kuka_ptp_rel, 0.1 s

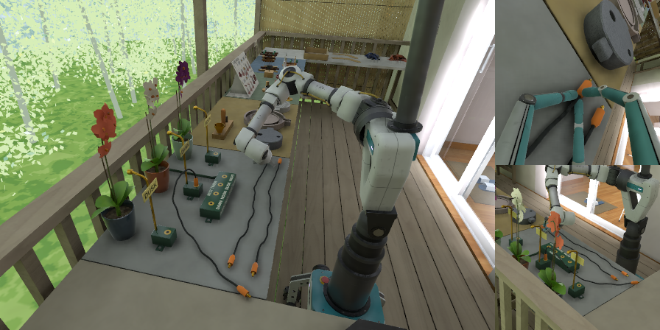R joints 108 42 -131 108 -110 105 43, 437 -405 13, -7 -79 -62, -89 -23 39, 8, tips 0 -6 200, 13 8 199, -8 7 200. Torso joints 254. Base. Camera 318 805 757, 15 -83 -54, -98 -20 4

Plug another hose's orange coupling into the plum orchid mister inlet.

PTP_REL {A1 0.54, A2 0.24, A3 0.10, A4 0.43, A5 0.24, A6 0.37, A7 -0.15}
GRIP(0.0)
SET_thumb({thumb_x 0.0, thumb_y -1.2, thumb_z 0.9})
SET_index({index_x 1.4, index_y 1.1, index_z 1.0})
SET_middle({middle_x -1.4, middle_y 1.0, middle_z 1.2})
